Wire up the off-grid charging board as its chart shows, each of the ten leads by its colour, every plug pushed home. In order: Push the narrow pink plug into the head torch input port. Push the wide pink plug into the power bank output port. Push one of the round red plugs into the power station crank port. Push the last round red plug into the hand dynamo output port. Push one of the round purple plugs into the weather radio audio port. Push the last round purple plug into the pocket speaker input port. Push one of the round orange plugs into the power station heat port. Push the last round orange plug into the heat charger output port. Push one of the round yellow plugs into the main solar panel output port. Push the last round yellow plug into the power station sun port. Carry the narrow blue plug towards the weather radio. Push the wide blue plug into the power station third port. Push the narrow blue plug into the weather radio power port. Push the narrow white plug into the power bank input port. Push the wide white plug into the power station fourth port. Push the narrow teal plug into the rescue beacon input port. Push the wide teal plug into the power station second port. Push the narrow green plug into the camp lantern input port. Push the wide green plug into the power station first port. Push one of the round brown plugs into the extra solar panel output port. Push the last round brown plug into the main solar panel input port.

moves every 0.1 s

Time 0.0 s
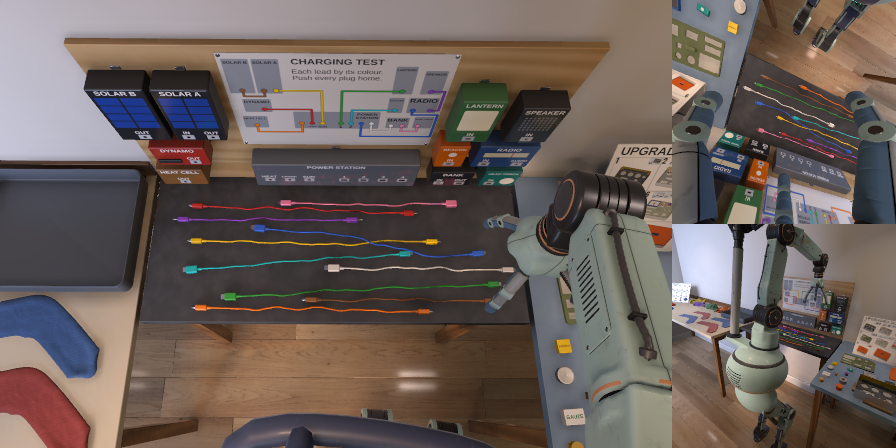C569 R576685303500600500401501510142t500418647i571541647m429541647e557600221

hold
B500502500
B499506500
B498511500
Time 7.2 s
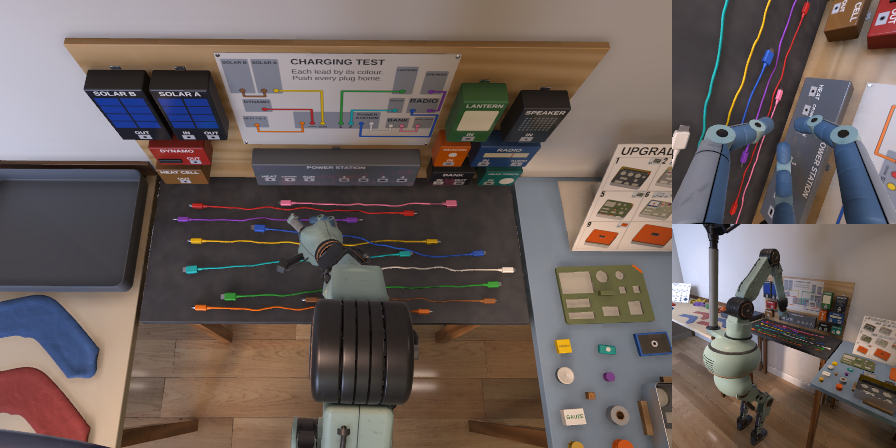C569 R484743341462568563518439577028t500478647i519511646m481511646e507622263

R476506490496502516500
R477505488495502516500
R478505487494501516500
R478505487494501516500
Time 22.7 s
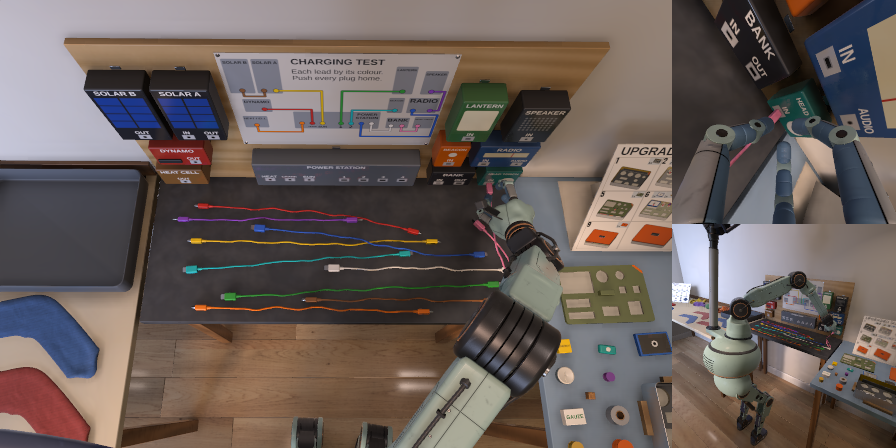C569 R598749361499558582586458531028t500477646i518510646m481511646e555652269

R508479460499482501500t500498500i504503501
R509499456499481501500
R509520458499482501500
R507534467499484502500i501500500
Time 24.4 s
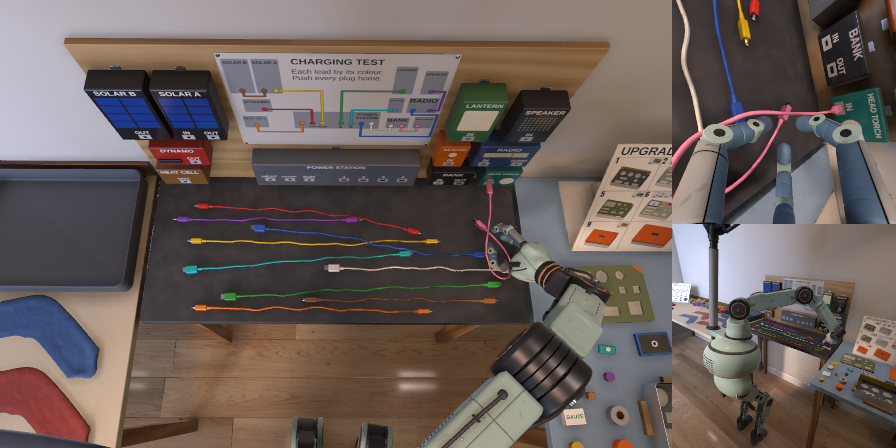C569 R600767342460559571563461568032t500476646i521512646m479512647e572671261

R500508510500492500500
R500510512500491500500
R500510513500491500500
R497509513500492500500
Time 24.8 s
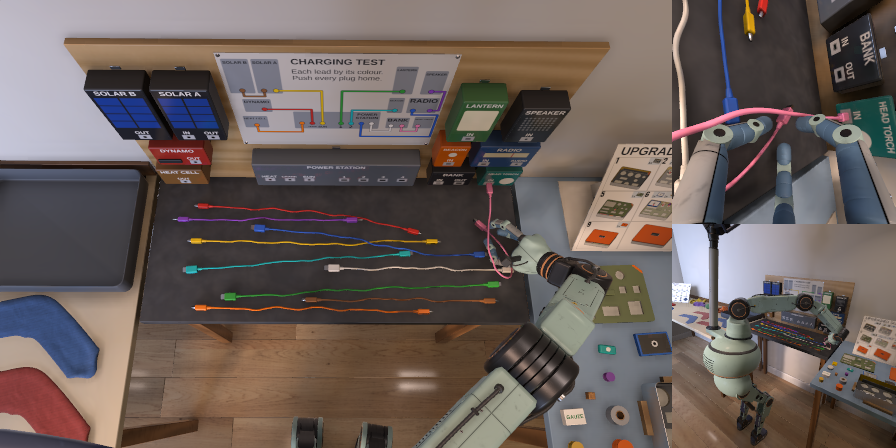C569 R600770346452559565553461575032t500476646i521512646m479512647e573683263

R495507515500493500500
R491505516
R489504515
R491504510
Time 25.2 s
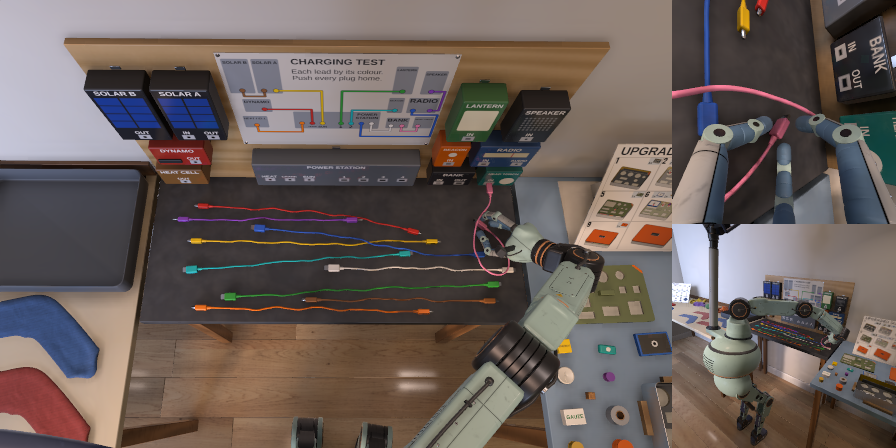C569 R596773353447559561548462579032t500476646i521512646m479512647e571692266

R496505505t500506500i495498500m505497500
R498504502t500512500i490495500m510494500
R499504501i490495500m509494500
Rt500503499i495497498m504496498
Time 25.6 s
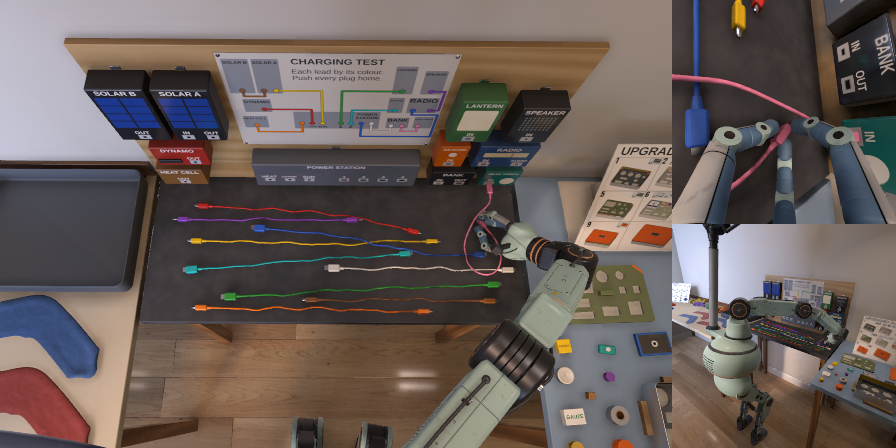C569 R595774354448559562549461578014t500486646i514508647m487509647e571694266

R500502500t500506497i491495495m508494495
Rt500509496i488493494m512492494
R500502500
hold
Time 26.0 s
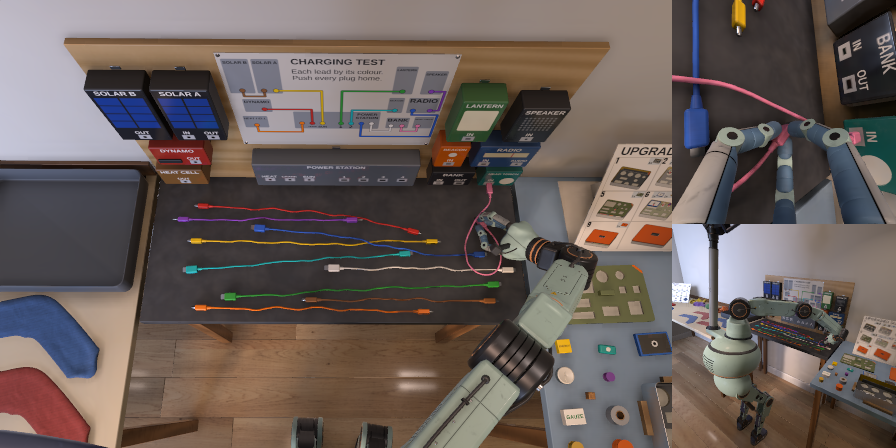C569 R595775354448559562549461578009t500488646i511507646m489508646e571694266

hold
hold
R500500500t500505497i492494495m508493495
R500499500t500498499i499498498m501498497
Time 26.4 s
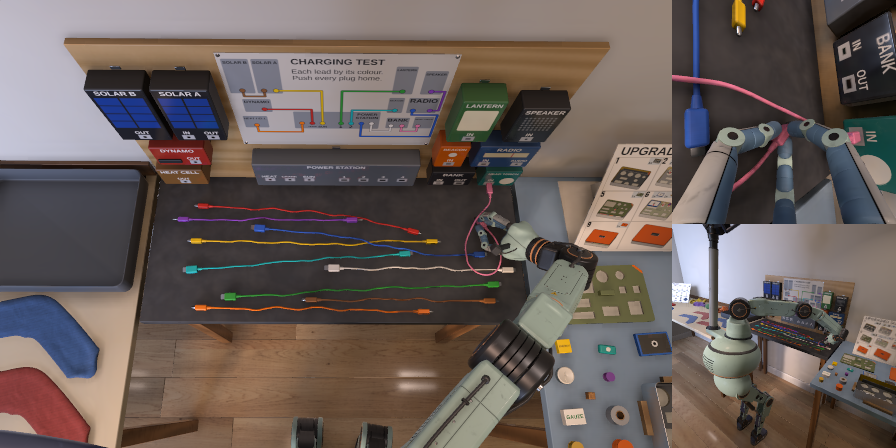C569 R595775354448559562549461578009t500488646i511507646m489508646e571694266

R499497500t500491501i507503500m493502500
R500495500t500489501i510505501m491504501
R501496498t500490501i511506501m490505501
R503499496t500495500i508506501m495503500
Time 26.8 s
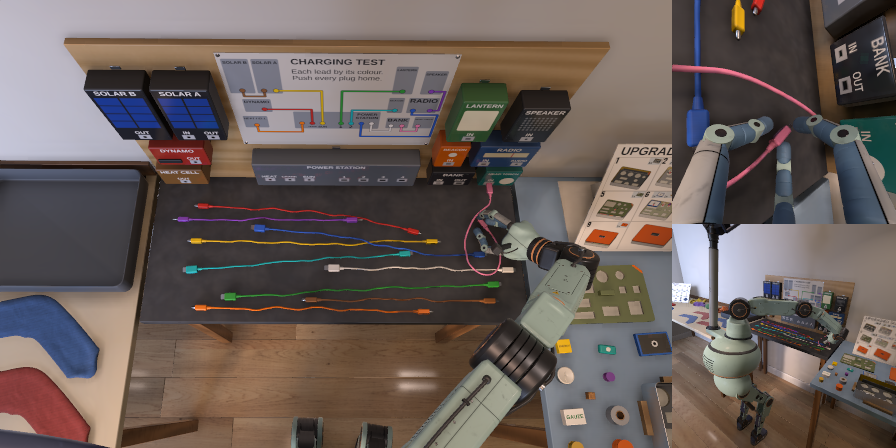C569 R595773353448559562549461578030t500476647i520511646m480511647e571692266

R502502498t500499500i506504501m498501500
R501503500t500507500i497499501m505497500
R500504500t500511500i490495500m510494500
R500504500t500510500i489494500
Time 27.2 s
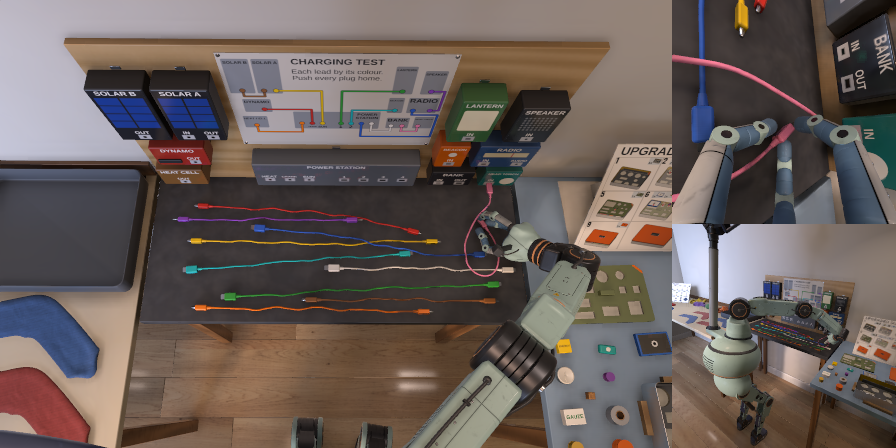C569 R596774353448559562549461578019t500484646i517510647m486509647e571693266

R500503500t500505500i494497499m504497500
R500502500t500499500i495497499m499499500
R500502500t500503499i496497498m504496498
Rt500506497i492495496m508494495
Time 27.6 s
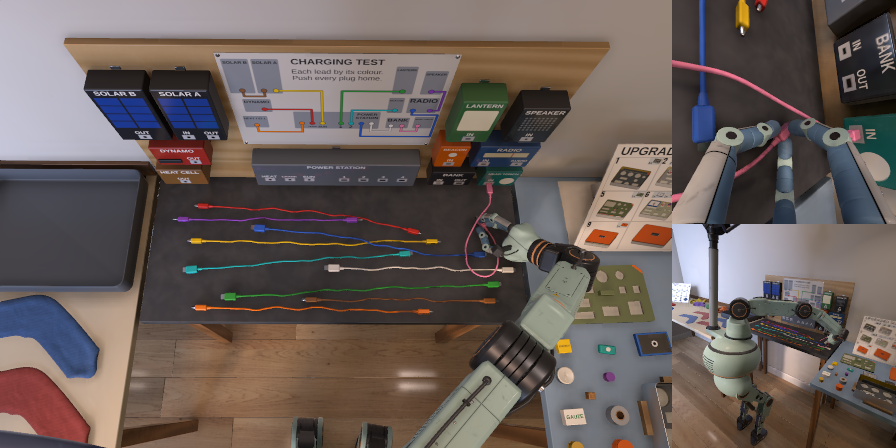C569 R596774353448559562549461578012t500487646i512507647m488508647e571694266

R500502500t500509496i489494494m512492494
hold
hold
hold
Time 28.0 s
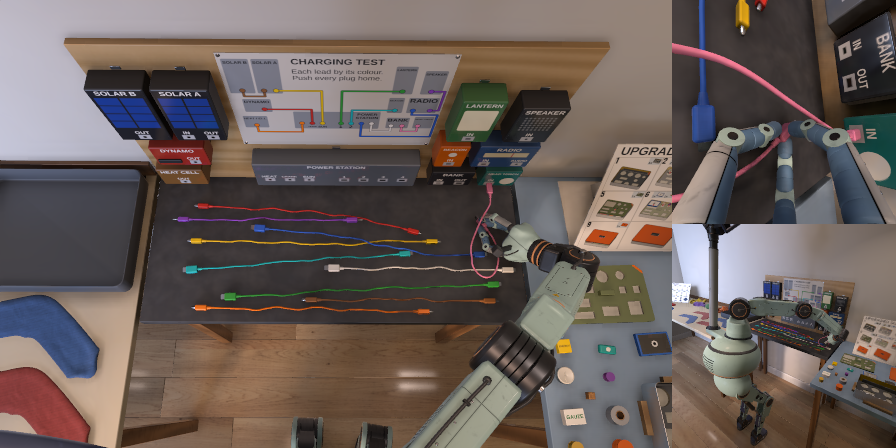C569 R596775353448559562549461578010t500489645i511508646m489508647e571694266

hold
hold
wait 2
R507498497
R513494494500501498500
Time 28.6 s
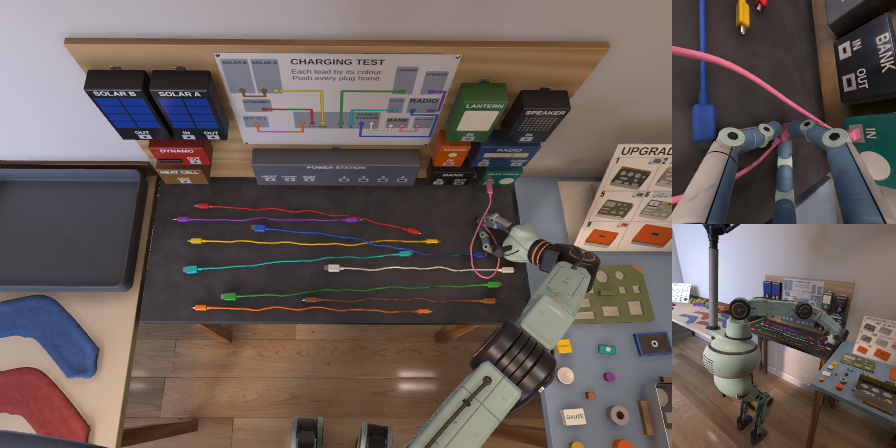C569 R597774353448559562549461578009t500489645i510507646m489508647e572694265

R512494493500503495500
R505496495500505493500t500504498i496497497m508494495
R503498497500506492500i496497498
R504498498501506492500
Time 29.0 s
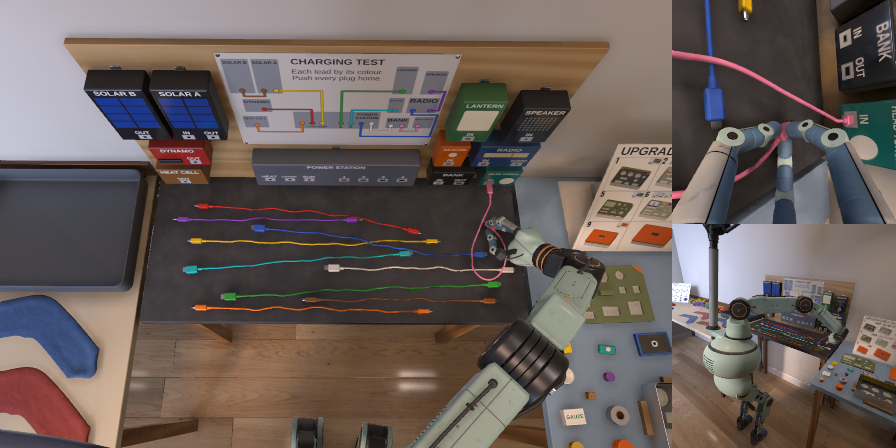C569 R601773350457563565550456575008t500488646i509505645m489508647e572683265

R505498498501507491500t500505498m507494496
R504498498501507491500
R504498498501507491500
R505499498501507491500
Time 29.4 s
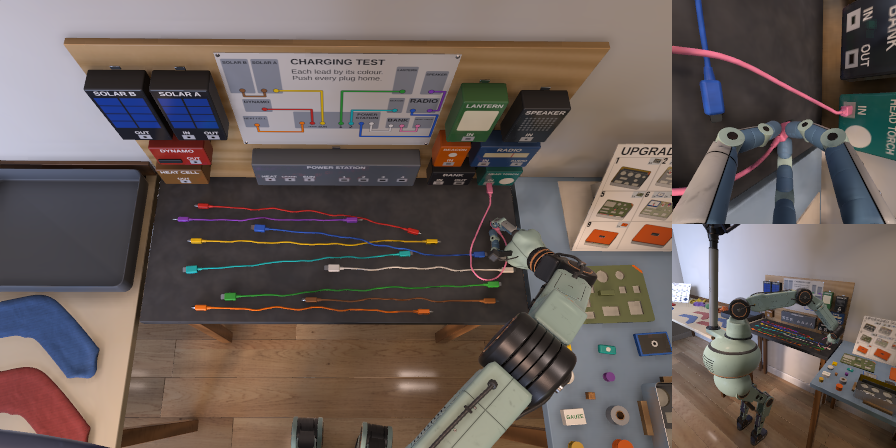C569 R603772350473566570551448568008t500488646i509505645m489508647e569673265

R505499498501506491500
R504499498501506491500
R504498498501507491500
R504498498501507491500
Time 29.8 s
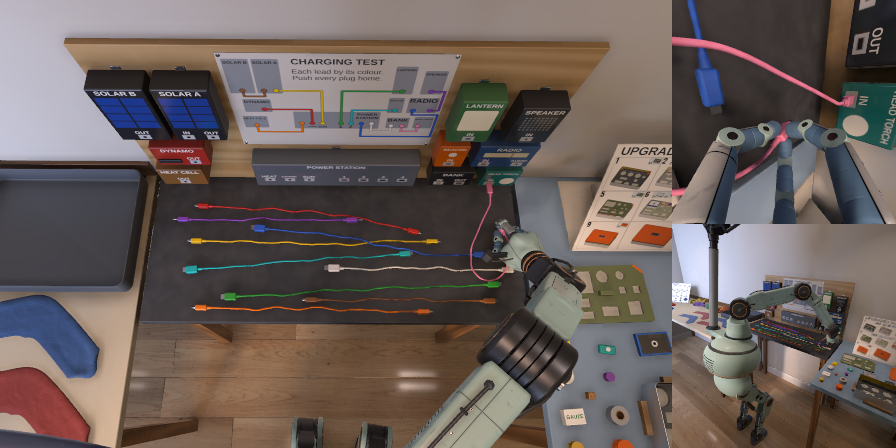C569 R605771349489567574550440562008t500488646i509505645m489508647e566666266

R504499498501507491500
R505499499501506491500
R504501499501505492500
R503502499501504494500
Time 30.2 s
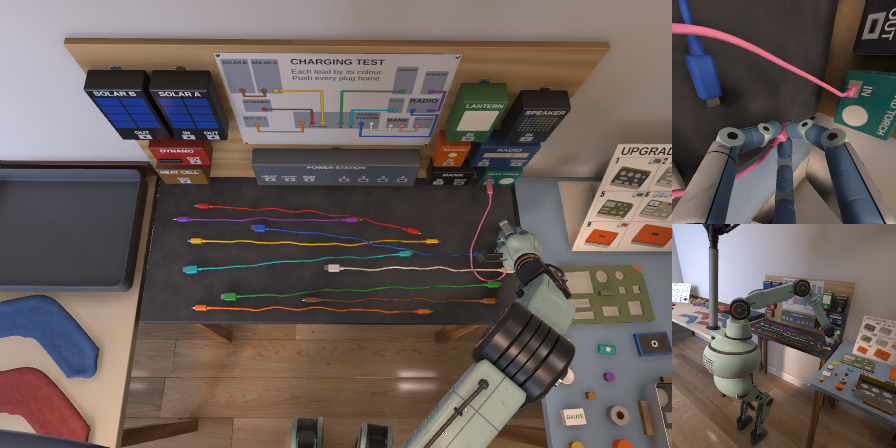C569 R608771348504566575547432557008t500488646i509505645m489508647e563662267

R501505499501503496500
R500507500t500504498i497499498m505496497
R500505500t500501499i499500499m502499499
Rt500499500i501501500m499501500
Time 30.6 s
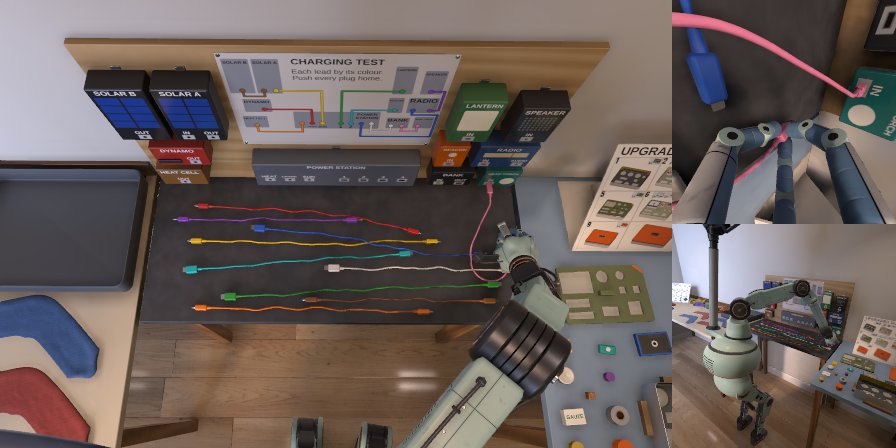C569 R608773348508565575546430555009t500488646i509506645m489508647e563663268

Rt500497500i503501500m497501500
Rt500495500i505502500m496502500
Rt500488500i511506501m490504499
Rt500486501m492504500
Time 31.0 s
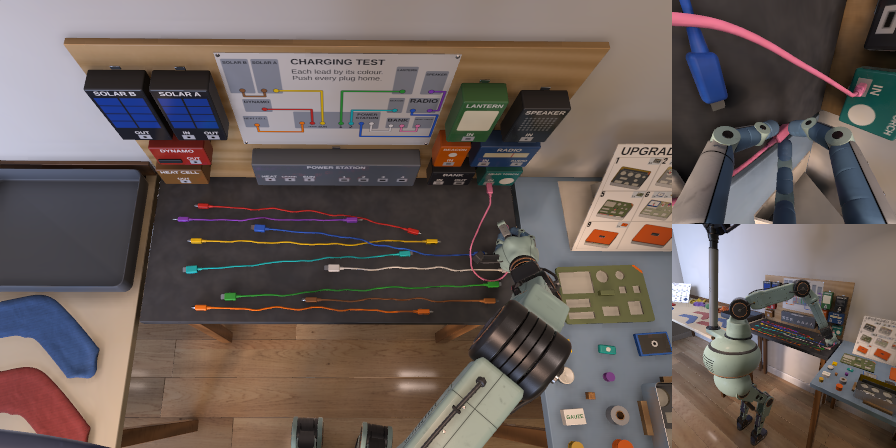C569 R608773348508565576546430555018t500484645i514508645m484510647e563663268

Rt500486501m494502500
Rt500486502i503502501
Rt500487503
R500503499499500501500t500487504
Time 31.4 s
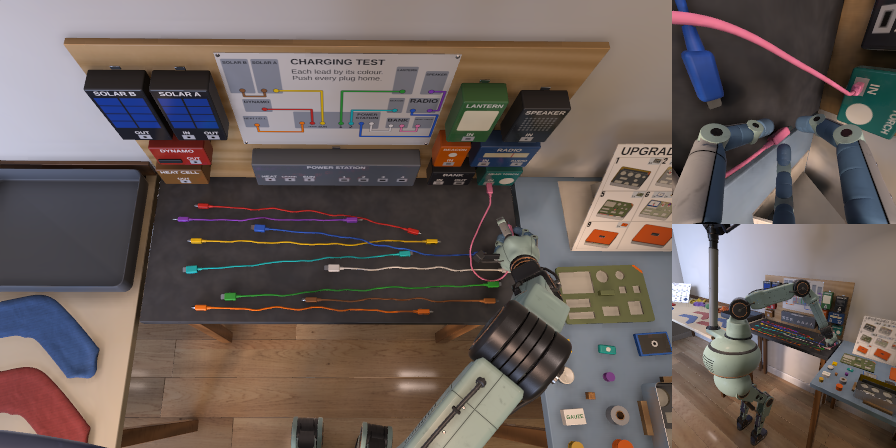C569 R608772348508565576546430555031t500478643i521512646m478512647e563662268

R500503499498500501500t500487505
R499503499497500502500t500486505
R499502499497501504500t500486505
R500502499498501506500t500486505
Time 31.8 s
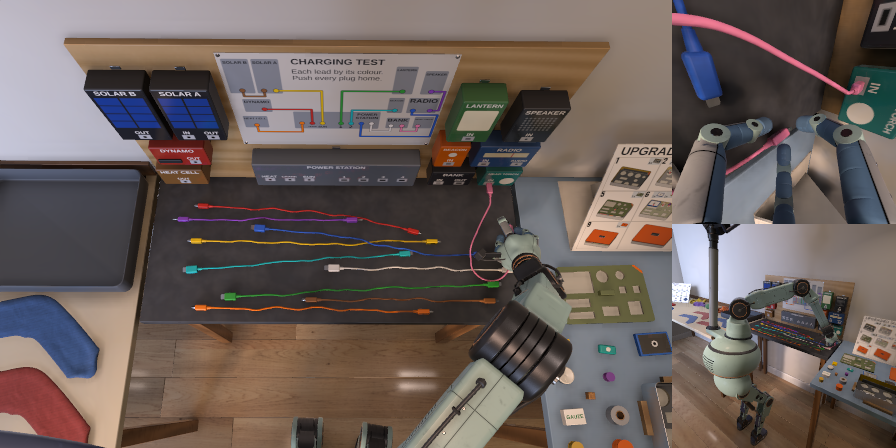C569 R608772348507567574549433557033t500476645i521512646m478512647e562662267

R500503500499501508500
R500503500499502509500t500487504
R500502500500502512500
R500501499502501514500
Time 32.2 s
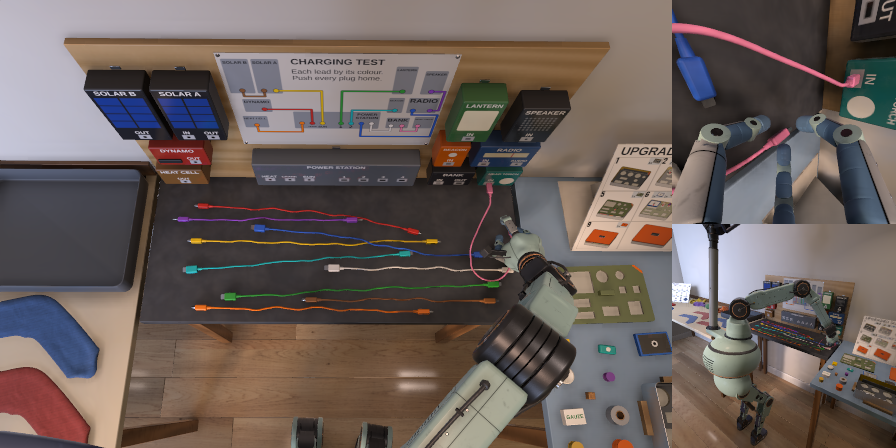C569 R609771348499568573559441556035t500473647i521512646m478512647e565663266

R499500498502501512500t500490503
R497499498502501509500t500498501i499500500m501499500
R496498498502500507500t500501500m501500500
R496497498501500507500t500504499
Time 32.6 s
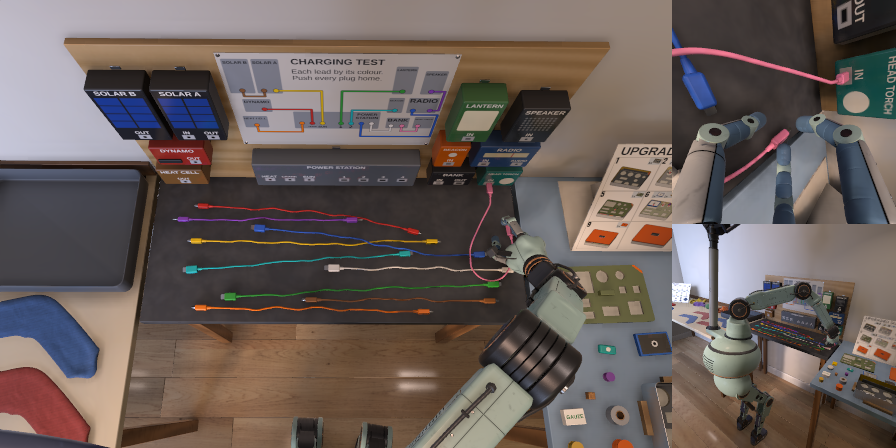C569 R607770347490565575568449553037t500469649i521512646m479512647e567665265

R497496498501500507500t500506498
R497496498502500507500t500505498i499499500m501499500
R497497498502500508500t500504499i500499500
R497497498501500508500i501500500
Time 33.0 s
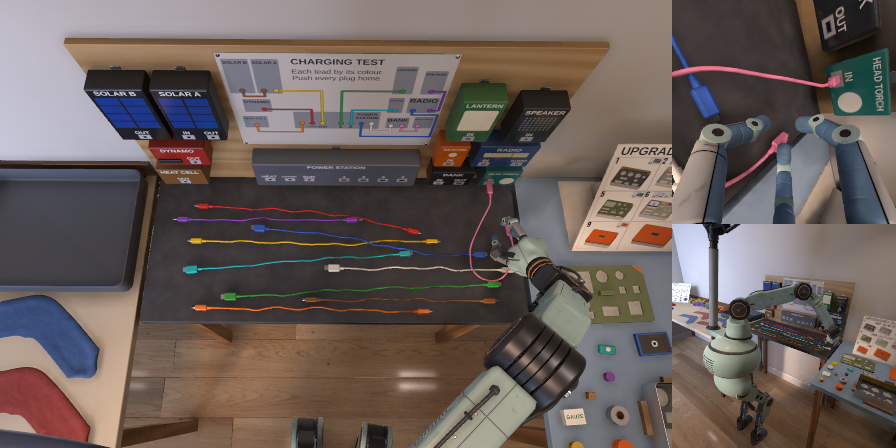C569 R606769347483562577573455552032t500475647i520512646m479512647e568666264

R497497498501500506500i501500500
R497497499501500505500
R498498499501500504500
hold
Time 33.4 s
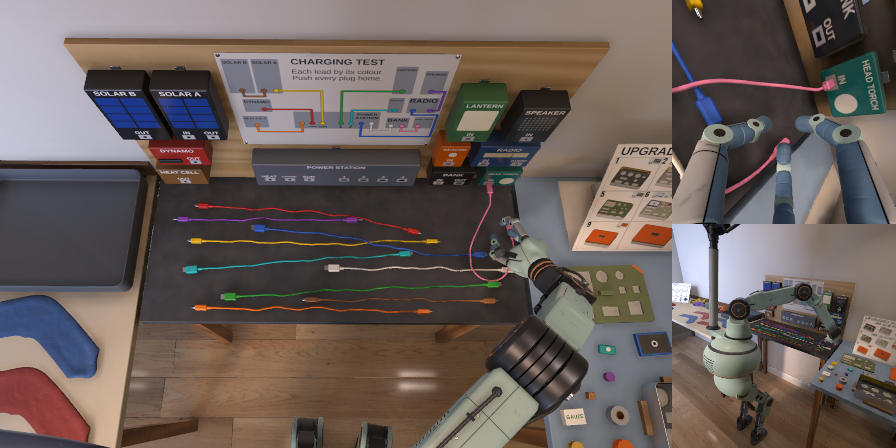C569 R605767346479559578577461551032t500476647i521512646m480511647e569667263

hold
hold
hold
hold
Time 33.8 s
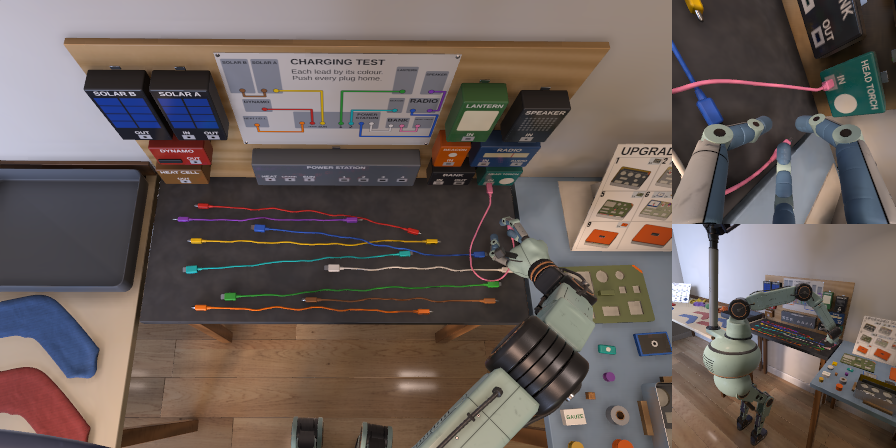C569 R605767346479559578577461551032t500476647i521512646m480511647e569667263

hold
hold
hold
hold
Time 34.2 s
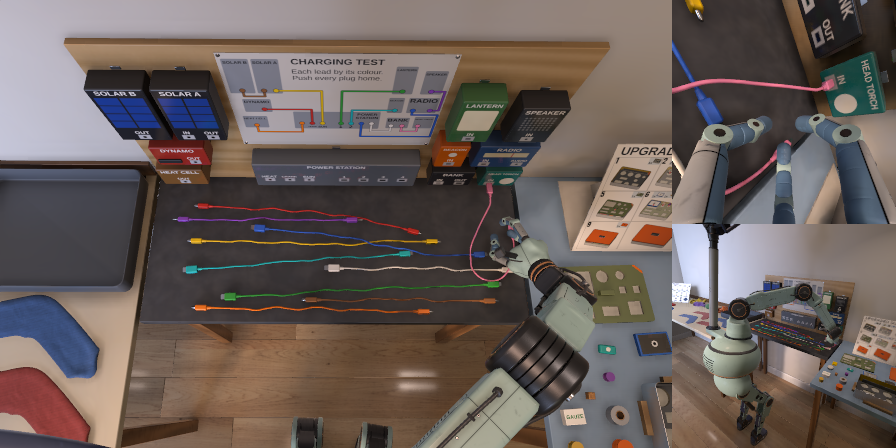C569 R605767346479559578577461551032t500476647i521512646m480511647e569667263

hold
hold
hold
hold
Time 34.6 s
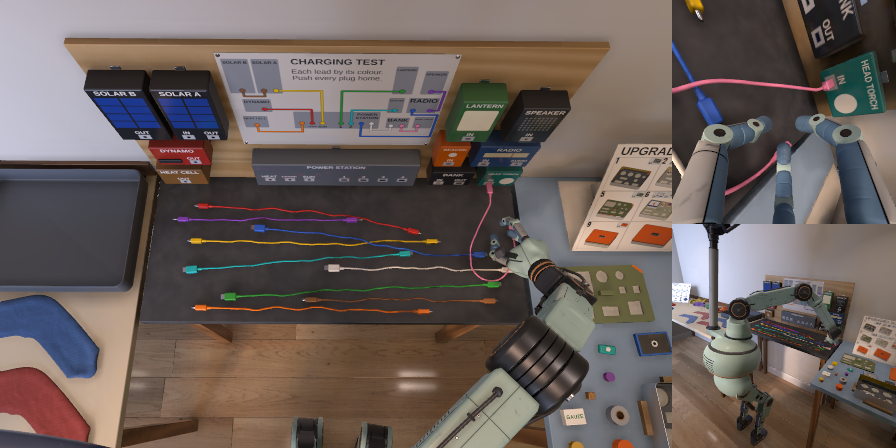C569 R605767346479559578577461551032t500476647i521512646m480511647e569667263

hold
R503493500500502500500
R507488501500504501500
R509496503500504500500
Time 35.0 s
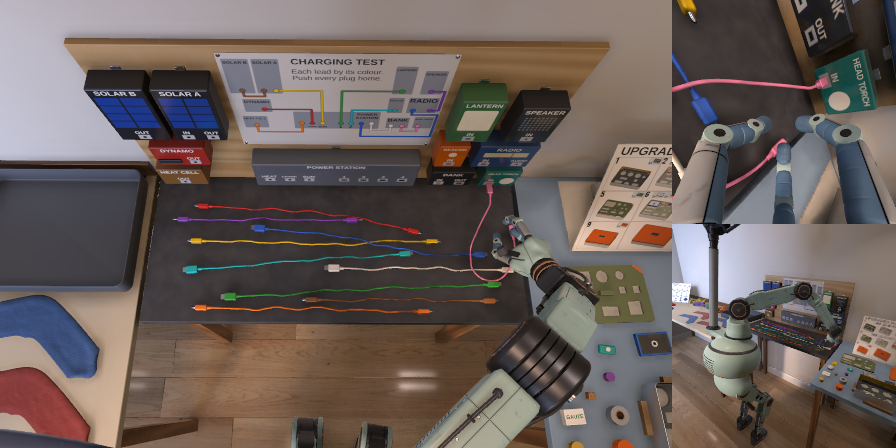C569 R606765346480559578578461549032t500476647i521512646m480511647e569665262

R509507504501503500500
R506509503
R503505501
R502501501
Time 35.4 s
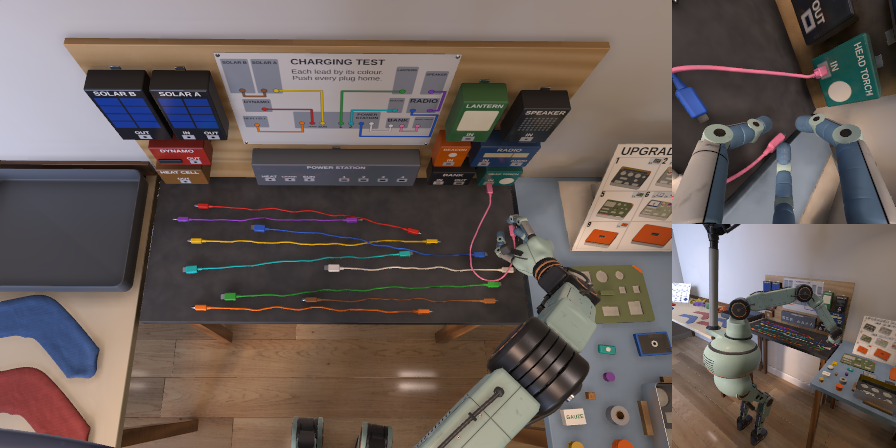C569 R609767347482558579580461546032t500476647i521512646m480511647e570668263

hold
hold
hold
hold
R502500501497501503500
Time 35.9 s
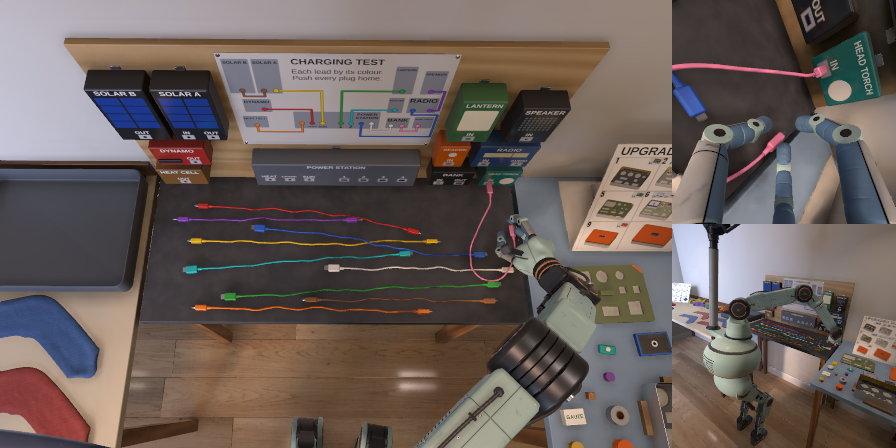C569 R609767347483558579580461546032t500476647i521512646m480511647e570669263

R504501501494502507500
R505501502493502508500
R505501502493502508500
R505501502494503508500
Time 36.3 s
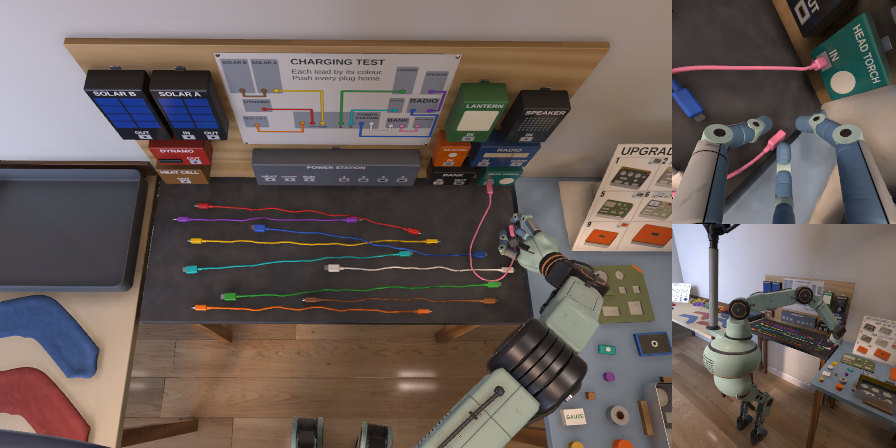C569 R611768348478564574585474547032t500476647i521512646m480511647e571671263

R505501502494503508500
R505501502494502508500
R506501502493502509500
R505502502493502509500
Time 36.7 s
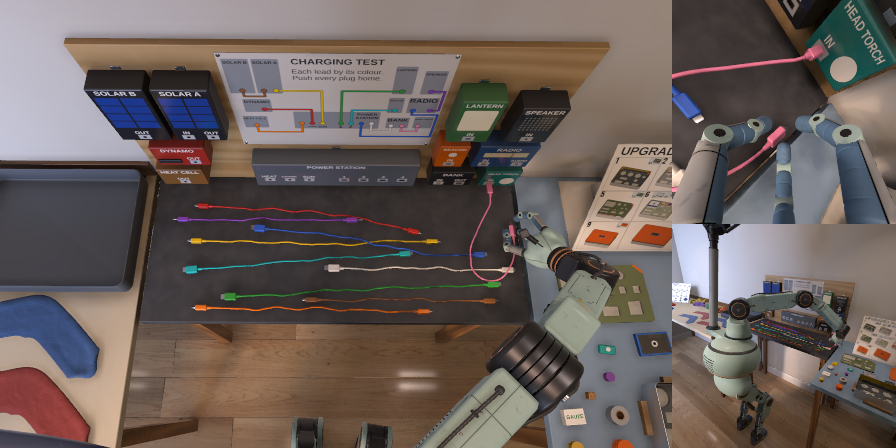C569 R613769349472567568589490545032t500476647i521512646m480511647e573677263

R505501503494502508500
R505501503494502508500
R505501502495502508500
R503503501496501506500
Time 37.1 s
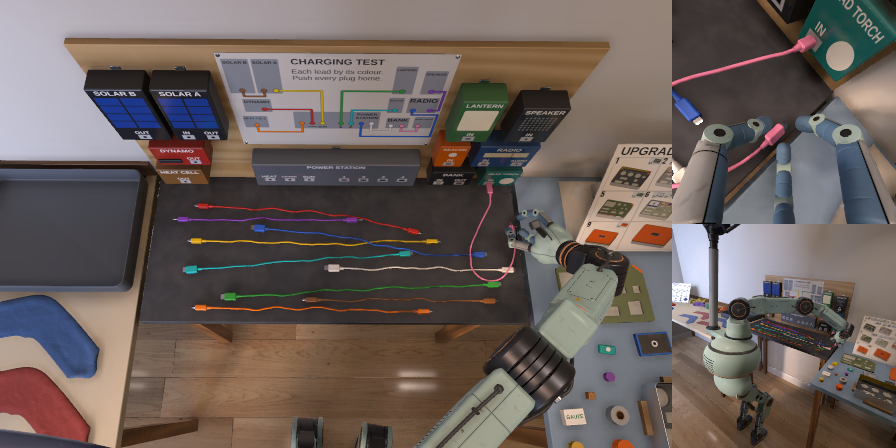C569 R615769349466570563590505543032t500476647i521512646m480511647e574687262

R502505500497501504500
R500508501
R500509500t500505500i496498500m504498500
R500507500
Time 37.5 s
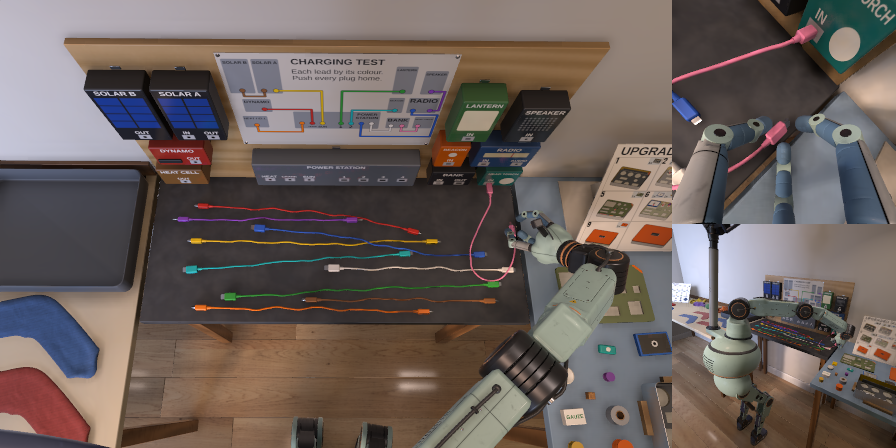C569 R616772349464570561590510542029t500477647i521511646m481511646e575694262

R500504499t500505500i496498500m504498500
Rt500504500i496498500m502498500
R500503500t500503499i497499499m501498499
R500503500t500505497i493497496m505496497
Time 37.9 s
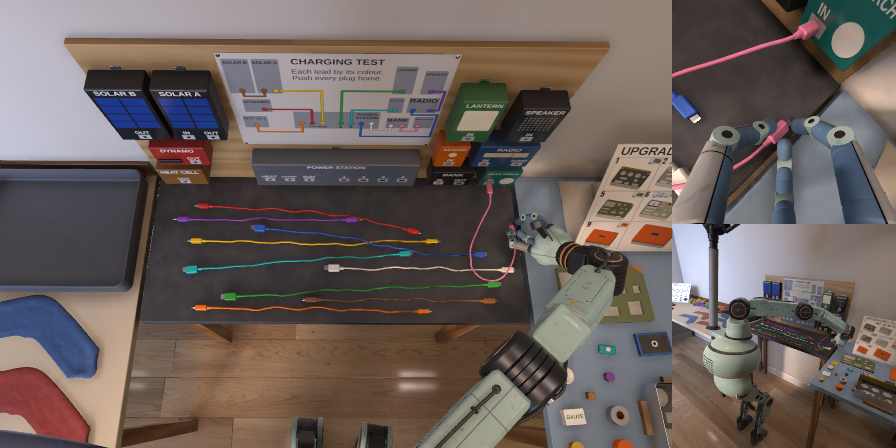C569 R616773349464570562590510542018t500482647i516509646m487509646e575694262

Rt500506497i493496496m505496497
Rt500506497i494496497m505496497
R499502500502500497500
R497502500506502491500m505495497
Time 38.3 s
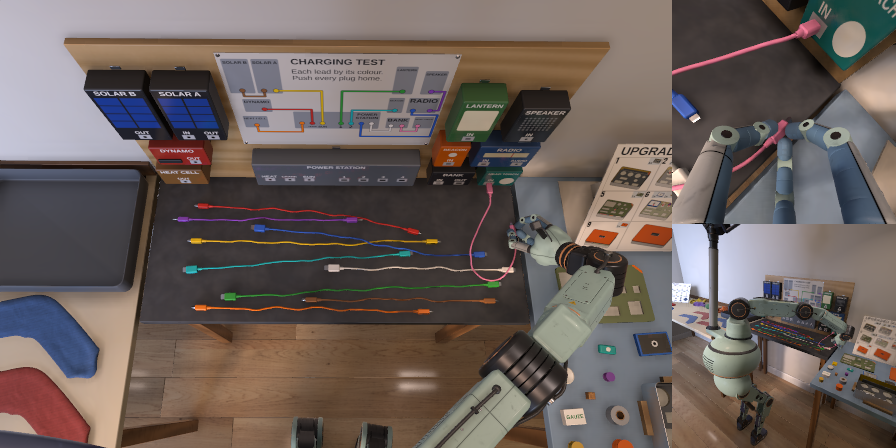C569 R615773349465570562591508542011t500484645i509505643m488508645e575692262

R496503499508503487500
R495504498508502486500
R494504499509502485500
R494505499509502485500
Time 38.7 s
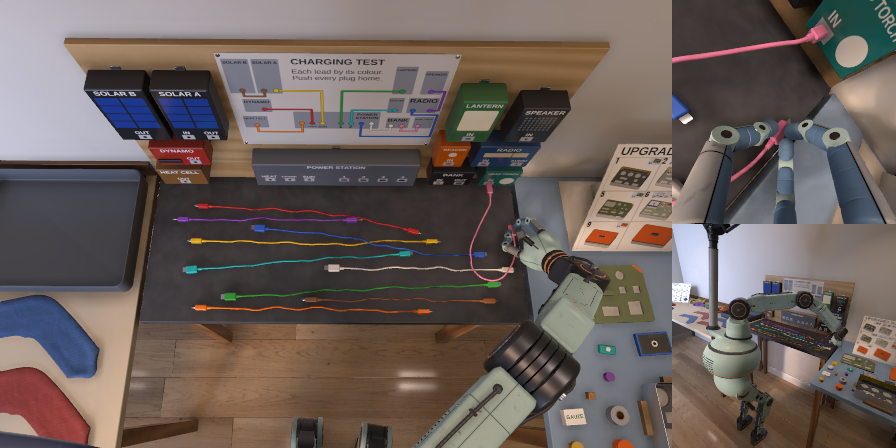C569 R614773349479567571591487539011t500484645i508505642m489509644e572676264

R494506499509501486500
R495506499509501486500m502492498
R497505499506501489500
Rm500490498
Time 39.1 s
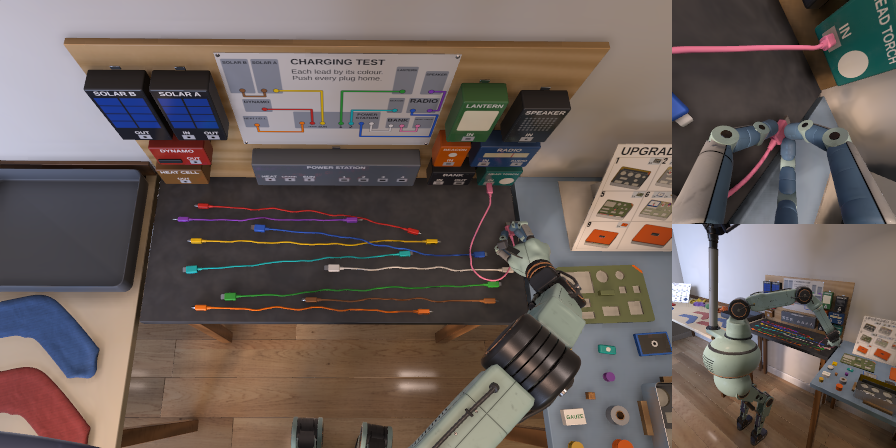C569 R612774348495559580587462533010t500484645i508505642m492511644e569671265

R499504500
Rm498490499
R500503500500500500500
hold
